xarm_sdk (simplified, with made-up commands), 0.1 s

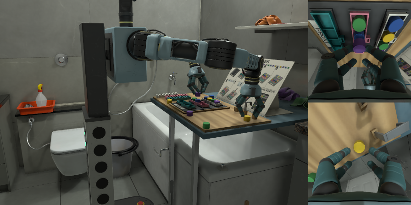R 526 -295 55, 0 0 -100, 87 -50 0, 40, tips 19 -28 131, 19 28 131, -19 28 131, -19 -27 131. L 450 9 100, 0 -42 -91, 100 0 -1, 25, tips 19 20 131, 19 -22 131, -19 -15 130, -19 14 130. Base. Camera -218 -1133 380, 33 91 -26, 94 -34 0
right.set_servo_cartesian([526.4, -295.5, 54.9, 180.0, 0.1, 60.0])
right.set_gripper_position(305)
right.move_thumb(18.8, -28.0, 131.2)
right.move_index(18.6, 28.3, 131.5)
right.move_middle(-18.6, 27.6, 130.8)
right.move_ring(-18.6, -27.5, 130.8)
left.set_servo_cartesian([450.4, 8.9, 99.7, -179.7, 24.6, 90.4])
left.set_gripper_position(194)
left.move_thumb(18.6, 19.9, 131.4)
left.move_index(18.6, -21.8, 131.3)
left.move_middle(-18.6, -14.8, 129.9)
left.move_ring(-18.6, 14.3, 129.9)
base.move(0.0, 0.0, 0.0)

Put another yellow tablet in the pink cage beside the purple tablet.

right.set_servo_cartesian([526.1, -295.8, 55.0, 180.0, 0.0, 60.0])
right.set_gripper_position(310)
right.move_thumb(18.8, -27.9, 131.1)
right.move_index(18.6, 28.5, 131.4)
right.move_middle(-18.6, 27.5, 130.9)
right.move_ring(-18.6, -27.4, 130.9)
left.set_servo_cartesian([447.0, -25.7, 90.1, -179.9, 24.9, 90.4])
left.set_gripper_position(79)
left.move_thumb(18.6, 17.9, 130.4)
left.move_index(18.6, -18.8, 130.3)
left.move_middle(-18.6, -17.2, 130.4)
left.move_ring(-18.6, 16.6, 130.4)
base.move(0.1, 0.1, 0.0)
